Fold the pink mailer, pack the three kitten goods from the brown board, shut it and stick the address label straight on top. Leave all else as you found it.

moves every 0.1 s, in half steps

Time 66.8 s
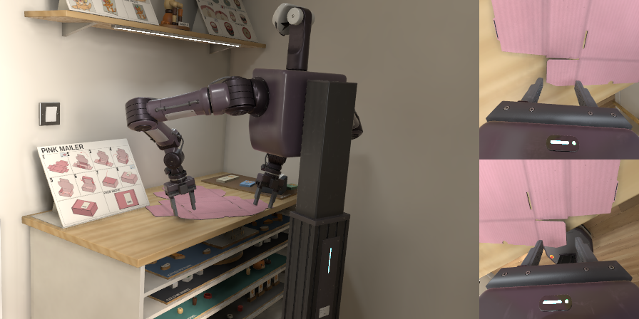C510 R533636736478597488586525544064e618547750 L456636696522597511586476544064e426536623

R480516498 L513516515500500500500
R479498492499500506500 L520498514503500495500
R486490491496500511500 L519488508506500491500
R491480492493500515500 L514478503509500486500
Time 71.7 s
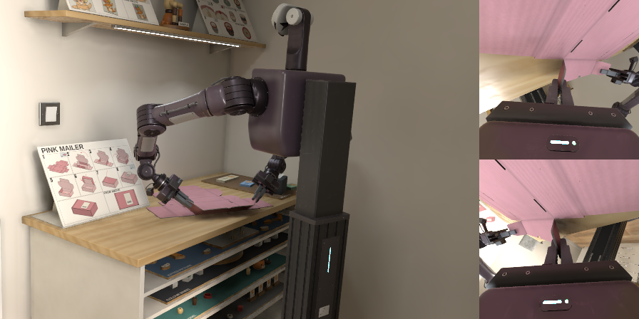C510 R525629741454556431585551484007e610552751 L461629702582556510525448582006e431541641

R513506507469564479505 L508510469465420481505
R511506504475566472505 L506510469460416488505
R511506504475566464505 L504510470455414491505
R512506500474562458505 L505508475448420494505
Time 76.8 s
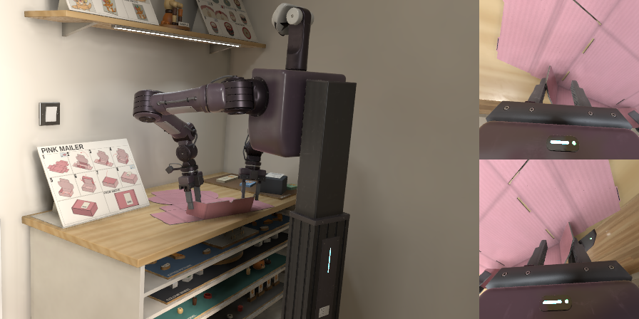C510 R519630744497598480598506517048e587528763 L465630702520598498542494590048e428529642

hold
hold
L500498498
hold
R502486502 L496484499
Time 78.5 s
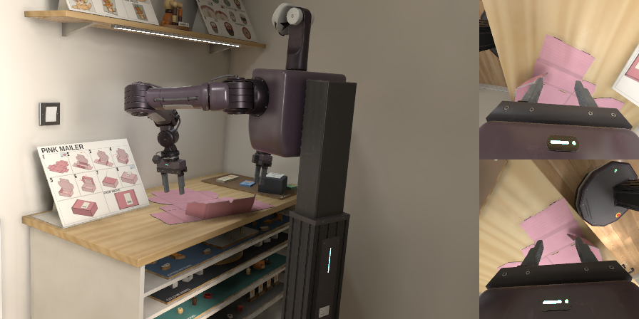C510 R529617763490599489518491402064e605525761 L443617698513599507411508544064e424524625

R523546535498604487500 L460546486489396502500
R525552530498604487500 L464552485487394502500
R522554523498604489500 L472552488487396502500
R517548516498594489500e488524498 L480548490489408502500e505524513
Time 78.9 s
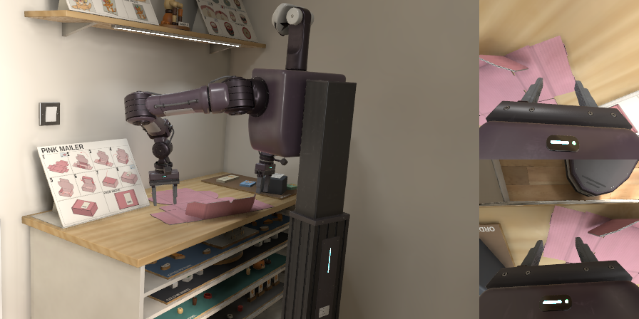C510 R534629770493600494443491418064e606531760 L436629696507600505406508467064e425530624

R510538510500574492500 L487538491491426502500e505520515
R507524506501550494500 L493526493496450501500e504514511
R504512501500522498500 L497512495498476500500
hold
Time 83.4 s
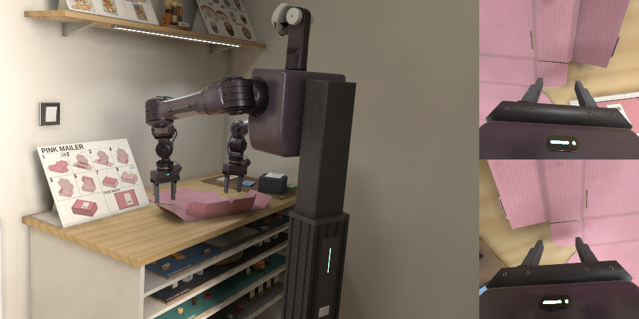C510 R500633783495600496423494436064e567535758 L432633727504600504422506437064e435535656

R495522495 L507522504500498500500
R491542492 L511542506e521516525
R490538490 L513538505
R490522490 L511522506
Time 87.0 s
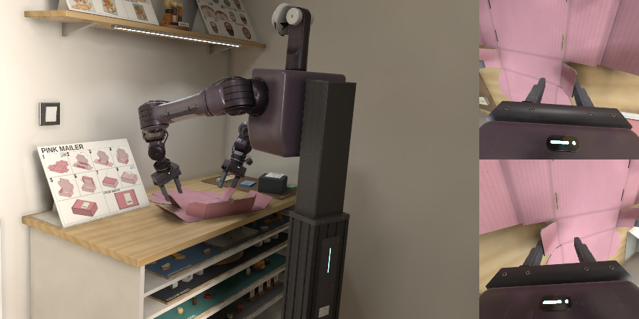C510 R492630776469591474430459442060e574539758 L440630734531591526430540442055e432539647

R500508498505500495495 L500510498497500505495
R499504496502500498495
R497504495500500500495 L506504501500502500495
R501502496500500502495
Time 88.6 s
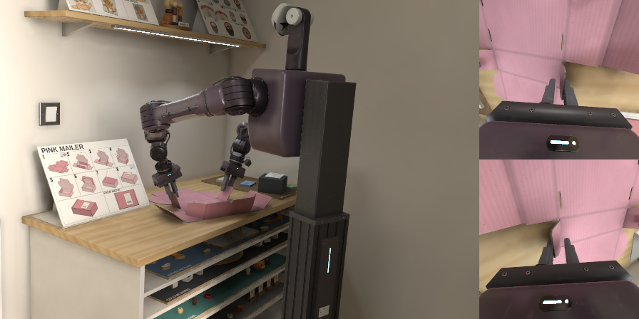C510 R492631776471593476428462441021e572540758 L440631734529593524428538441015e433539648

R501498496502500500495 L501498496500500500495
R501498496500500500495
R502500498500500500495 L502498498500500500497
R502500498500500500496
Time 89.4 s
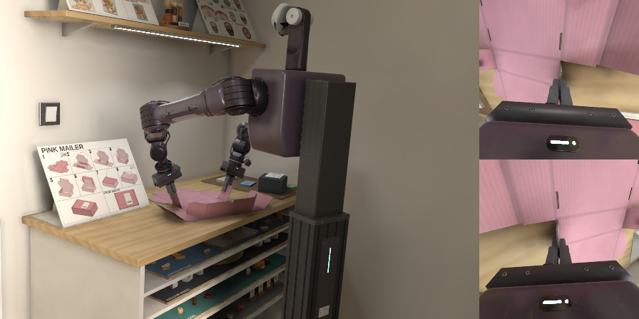C510 R491631776471593476429463441003e573540758 L440631734529593524429538441002e433539648

hold
R502498498 L500498498500500502505
hold
R502498498500500500505
hold
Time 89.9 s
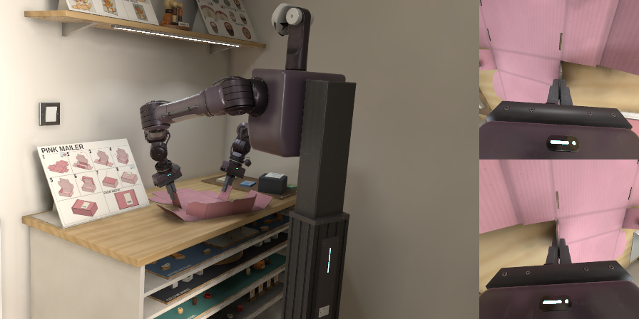C510 R491631776471593476429462441002e573540758 L440631734529593524428537441002e433539648

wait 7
R505498497
hold
hold
hold
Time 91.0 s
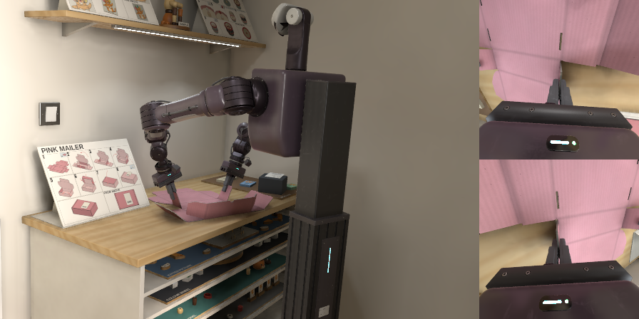C510 R492631776471592476429462441002e573540758 L440631734529593524428538441002e433539648

R510496492511498518500 L506496491521500506500e487518444
R515492487521496537500e623540497 L508492483542502513500e476528387
R522490484527496548500e639548481 L511488476554506515500e481524374
R523492486525490558500 L509490475561512512500e494518378
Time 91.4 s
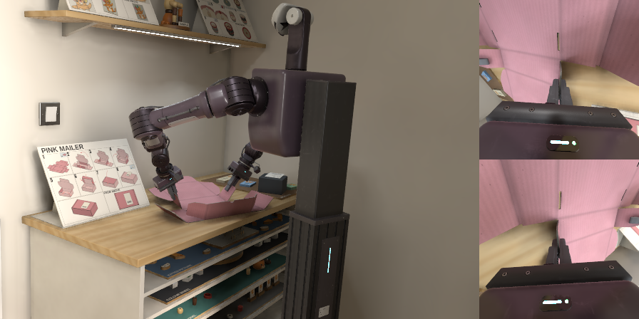C510 R495629774446583487443452433003e595546757 L441629730523583551423548457002e429543628

R524496491522480564500 L507492477565520509500e503514395
R524498493523470560500 L504496478564530507500e509512428
R522502494522458553500 L502500478558542508500
R519506496520444541505 L500504480545556511505
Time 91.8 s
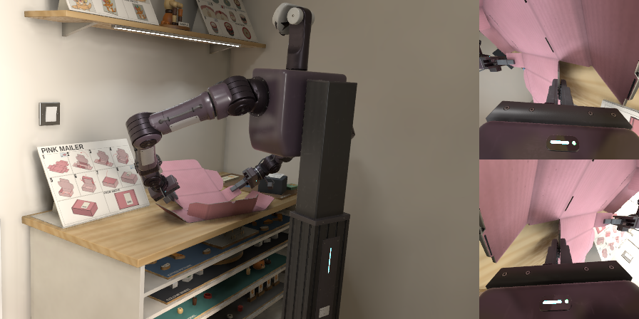C510 R499629773420557481479444420004e611550752 L442629726534557575417556495004e430546612

R517508495523434525505 L499506484529566518505
R513506498531432510505 L498504487519568528505
R511504498540432502505 L500504488510568539505
R509502498548436495505 L500500492505564546505
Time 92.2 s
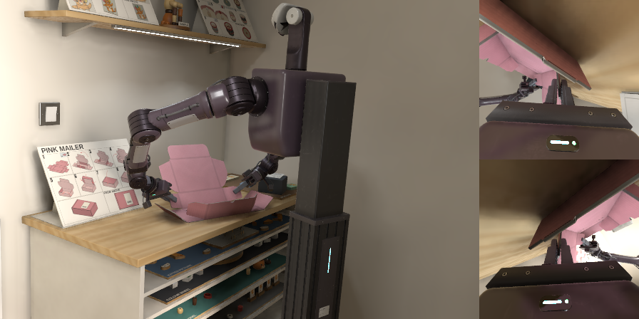C510 R502631773431555453532465412007e597546757 L441631723559555559419535547006e429544623

R509500498553446490500 L502498492501554553500
R510500492563462490500e498444520 L508498489504538562500e485442523
R510500482561488492500e547458508 L515502485504512560505
R510500469537536491505e584488491 L526500483498466538500
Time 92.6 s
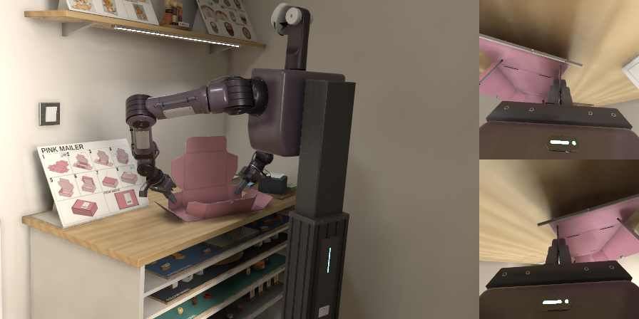C510 R504631772444577470545498410003e598535761 L442631721540577550420502560003e425533625

R508498463516576491505e586512479 L534500484492426517505
R502494462506592493500e562518478 L539500490493410505500
R493496462502594492500e521522486 L539502498493408503500
R487500465499594494500e485532495 L536506503494408501500
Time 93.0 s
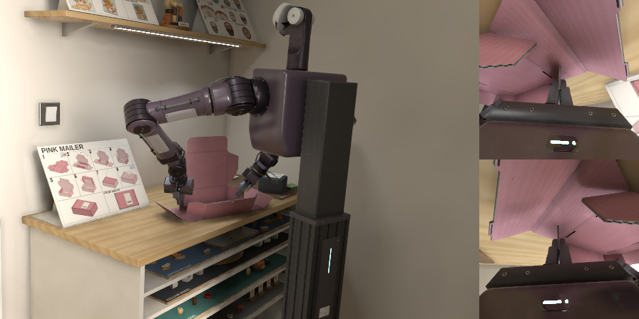C510 R505631764445582514476501403003e612538757 L449631718497581558400499496003e426536615

R486500471497580495500 L535506507494408499500
R491498482498544498500 L534506511493408496500e525562579
R497496493500512500521 L528502512495420497500e536568583
L519500508498454500500
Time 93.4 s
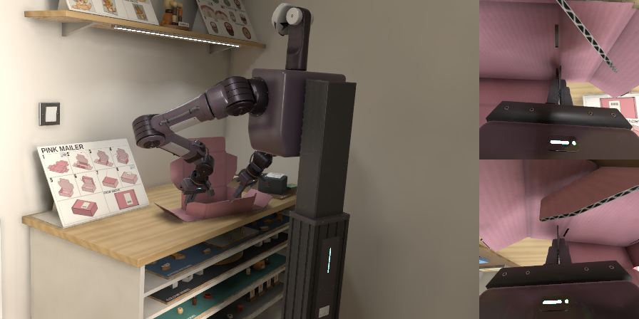C510 R504631761453584528449501414003e607542756 L455632721466584543421500438003e431548629

hold
hold
R497496495502500502500
hold
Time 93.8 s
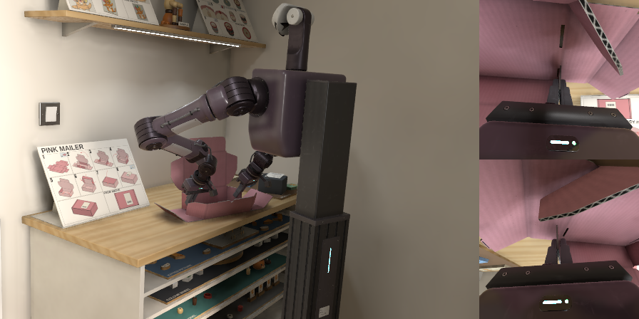C510 R504631761452583528449500414005e607542756 L456632721465583543423501437002e432550630

L500500498
hold
hold
hold
hold
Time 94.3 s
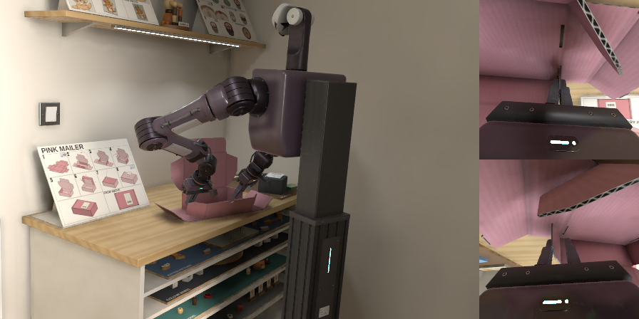C510 R504631761452583529449500414024e608542756 L456632721466584542423500437002e433551630

hold
R500500500
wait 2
R512476490
R528452483500498498540
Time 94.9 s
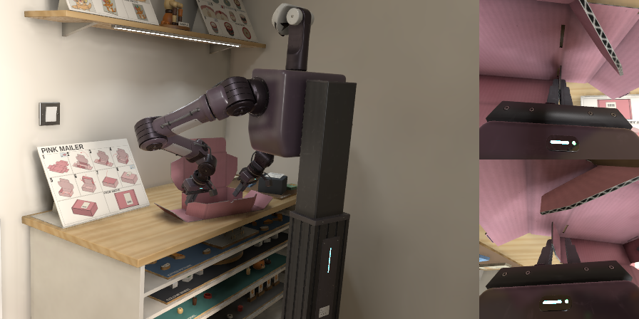C510 R506628760452583528450500414024e609542756 L456632721466584542423500437002e433551630

R539436479500494498540
R543432480501484496540
R545456501500456488540
R546484526502428482540
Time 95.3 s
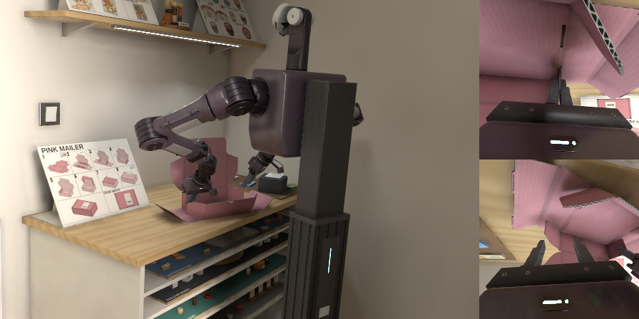C510 R515617759452586517472504404063e619533755 L456632721465584542423500437002e433551630

R545508540500414480531e507468504
R543526541500414478500e479480514
R532550525500416478500e449502522
R522572502500420480500e427514526
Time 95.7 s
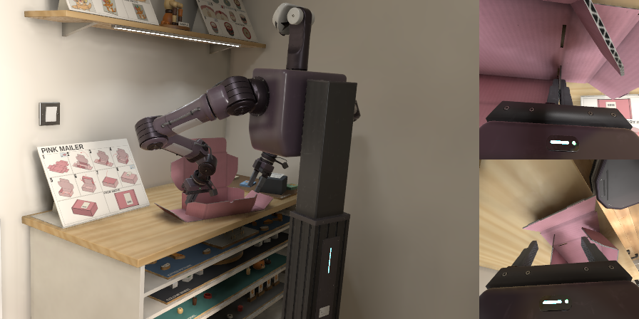C510 R523625766464593489536503407088e616530757 L456632721465584542423500437002e433550631

R511572488501434484500
R502558482502450488504
R501532486501474494500
R498510491
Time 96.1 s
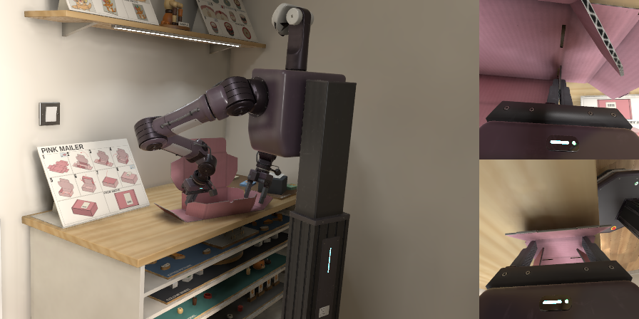C510 R524636764476595480563500422092e604533760 L456632721466584542423500437002e433551630

R478502479
R455504460500500500508
R439504449
R434502446500500498510
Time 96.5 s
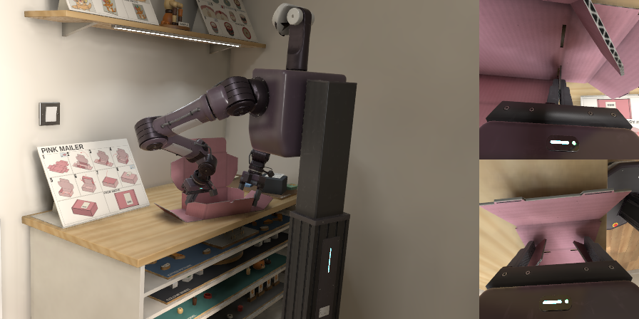C510 R515637757476595480563500422100e597536761 L456632721465584542423500437002e433551630

R434498444e436512501
R434496446e441510498
R437496450e446514495
R443496452e450512494
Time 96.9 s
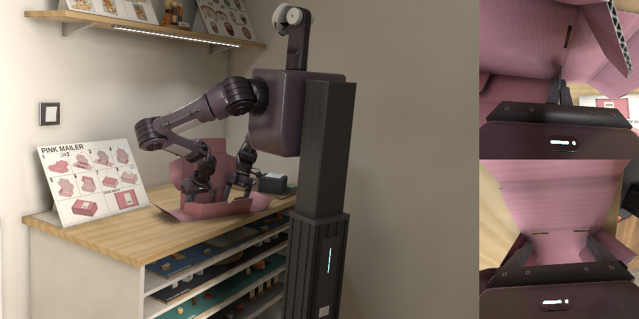C510 R500637744477595480563499422109e585539760 L455632720465584542423500436003e433551630

R461496470
R477494481
R493480493502500502497
R506462501
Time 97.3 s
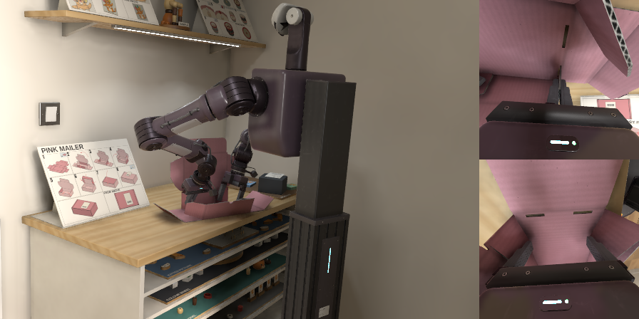C510 R496634741476595481563500422110e581539760 L456632721465584542423500437002e433551631

R516440509
R526430511
R537432520504500493500
R546446526509500486500
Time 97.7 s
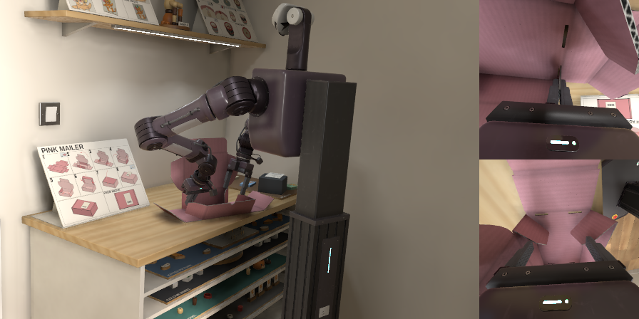C510 R501622744478596482563500422106e587532762 L456632721465584542423500437002e433550630

R547470530517500479500
R543494529522500474500e467476503
R525502517514500480500e465486501
Re482494500
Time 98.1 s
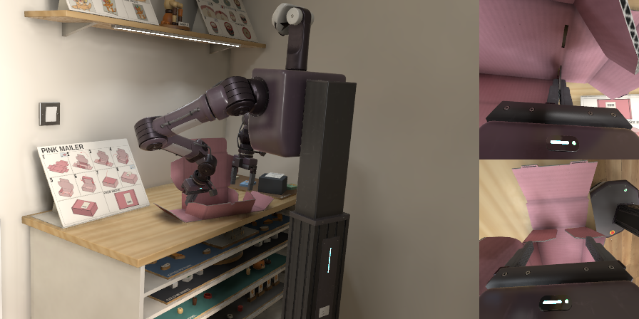C510 R509618750492600494563500422106e584527763 L456632721466584542423500437002e433551630

hold
hold
hold
hold
R507498485502502500500 L500498500500500500490
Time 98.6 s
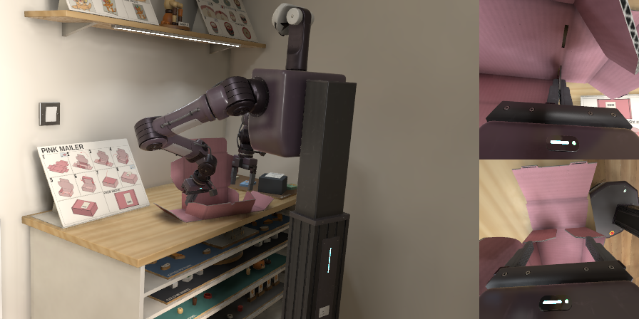C510 R509618750493600494563500422106e584527763 L456632721465584542423500437002e433551630

R511498474502506498500
R510508480 L502498498
R503520495500500500490
R498520502
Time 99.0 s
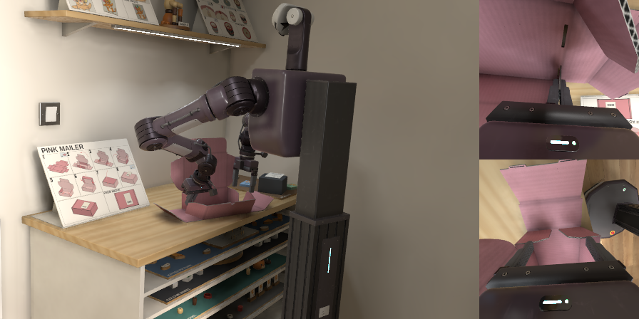C510 R511620747493600495561500421106e584528763 L456632721466584542423500437002e433551631

R495514505500500500477
R494512509
R494512509500500502477 L500498500502500500522
R496516507
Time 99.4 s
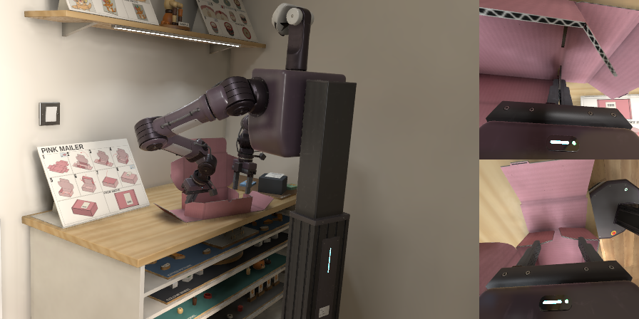C510 R510622748494600495561500421076e583529762 L456632721466584542423500437002e433551631

R497516505500500500487
R499518504
R502520500 L502496498
L509478487
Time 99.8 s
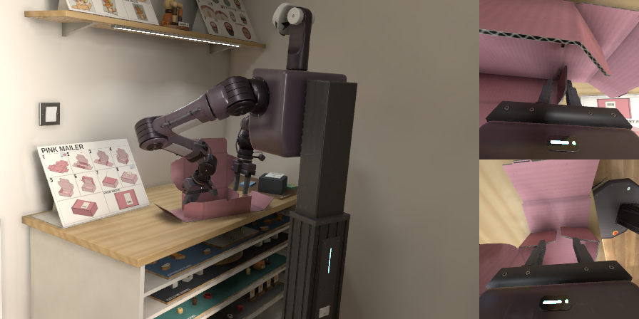C510 R509623750493600495561501421055e582530762 L456632720465584543423500437024e433550631

L517454477498500500540
L523436468498508500540
L520432463496522501540e485472474
L491452463489546502540e470438449
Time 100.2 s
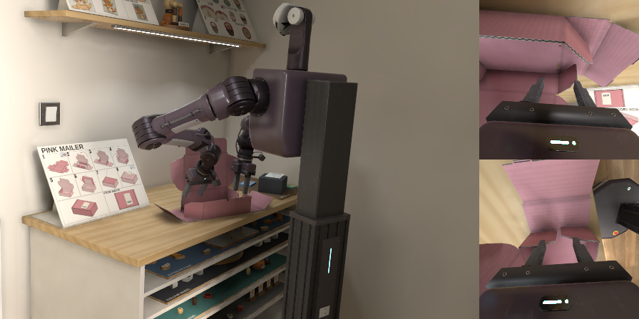C510 R509624750493600495561501421054e582530762 L460619714469584544418499443064e431548625

L462478468485568501500e470424418
L441494468485580501500e482432407
L431502466485584501500e493444423
L435516468485586501500
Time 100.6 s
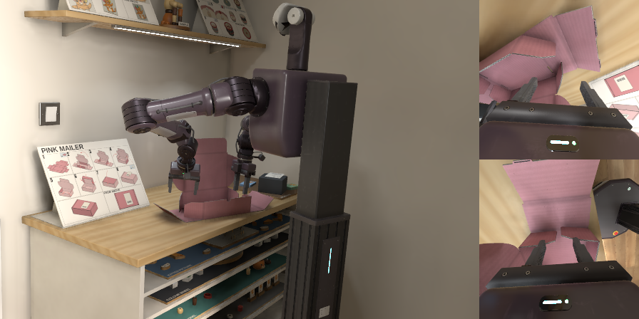C510 R508624750493600496561501421054e582530762 L449617706493589545400494497093e427533608

L448532473485588501500
L474552478483588503500
L497566483483586503500
L512564490487574502500
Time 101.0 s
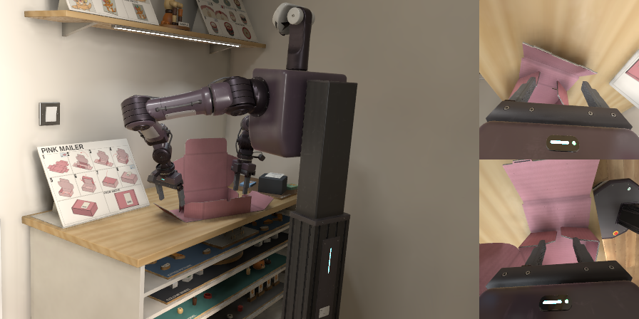C510 R508624749493600496561501421054e582530762 L442626701516593532415496553093e426534612

L519554496489558502504e500512561
L515532497493534503500
L504512499498512502500
hold
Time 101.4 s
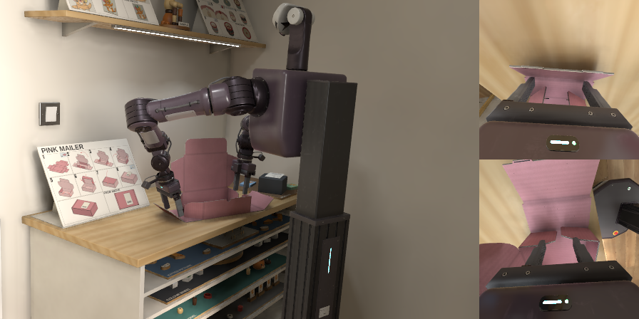C510 R508624749493600496561501421054e582530762 L445636700524595519439500580097e426535621

L504500501
L521502517
L546506536500500500505
L560504547
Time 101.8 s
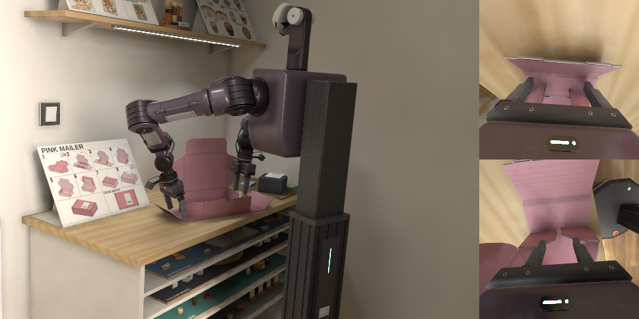C510 R508624749493600496561501421054e582530762 L450636704525595519439500580102e427537625

L567502552500500500508
L567500552
L566498554500500500500
L563498552
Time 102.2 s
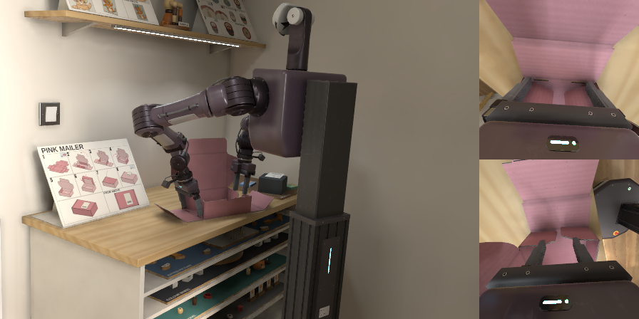C510 R508623750493600496561501421055e582530762 L463637714524595518439500579110e429541636

L562498547e518508553
L548498534
R509518498 L529498520500500500490
L500498502500500500490
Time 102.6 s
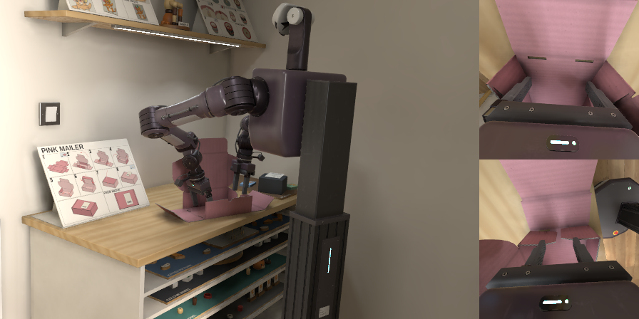C510 R508624750492600495561501421055e582530762 L473637722524595519440500580109e433543644

L474498487500500500490
L453500470
L443500460500500500465
L449496461500494498500
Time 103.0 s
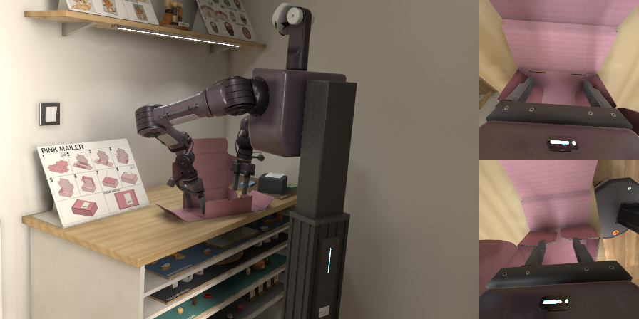C510 R508624750492600495561501421055e582530762 L464637716524595519440500580099e430541638

L461490472499486494460
L463486472496478491460
L454480466494470489460
L447472461493456482460
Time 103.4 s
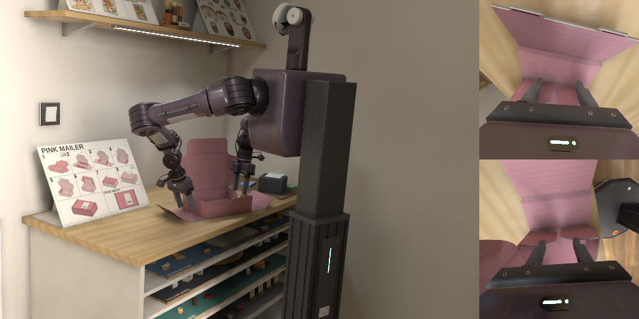C510 R508624750492600495561501421055e582530762 L454633709527594521428506569060e427539627

L446464456491438476460
L444458454488426471460e494476427
L442456455486418467460
L441460461487414465468
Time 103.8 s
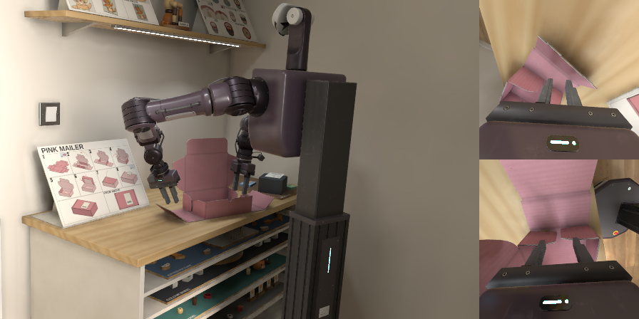C510 R508624750493600495561501421055e582530762 L441625699533589530406528521018e426534610

L446472464487412465500
L453484472485412464500
L459496479485414464500
L474524489491440476500
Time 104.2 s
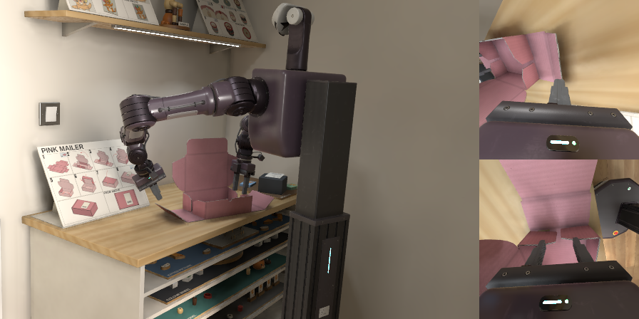C510 R508624750493600495561501421055e582530762 L430621693532584543425551457000e429532597

L493550496
L502542502500496500500
L502516500
hold
